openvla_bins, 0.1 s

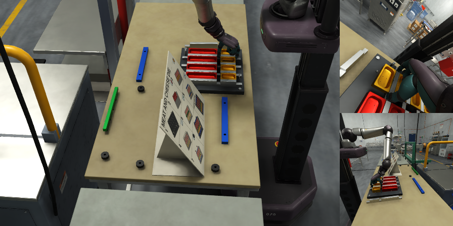R 281 -275 1929, 2 72 69, 99 6 -8, 46, tips 15 3 125, 15 83 125, 7 45 63, -10 43 56, -22 42 50. Base. Camera 2058, -3 -72 -70

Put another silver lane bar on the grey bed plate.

128 128 128 128 128 128 130 128 126 128 128 129 128 128 128 128 128 128 128 128 128 128 128 128 128
